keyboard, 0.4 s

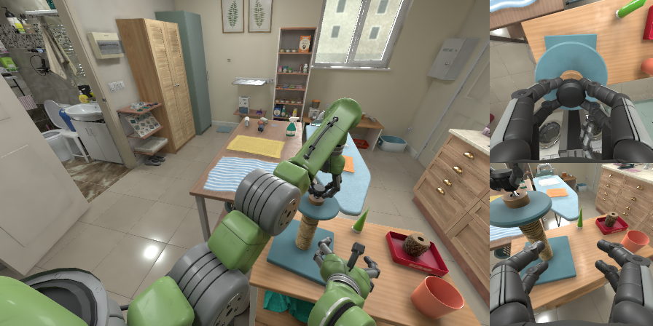R 268 481 267, 50 50 71, 82 0 -57, 80, tips 19 -48 147, 18 48 146, -18 48 146, -18 -48 146. L 248 412 456, 0 100 0, 88 0 -47, 23, tips 18 19 146, 18 -20 146, -18 -20 146, -18 19 146. Camera 754, 0 55 83, 100 0 0

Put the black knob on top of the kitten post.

L> f5 x15 index 1 0 0 middle 1 0 0 ring 1 -1 -1
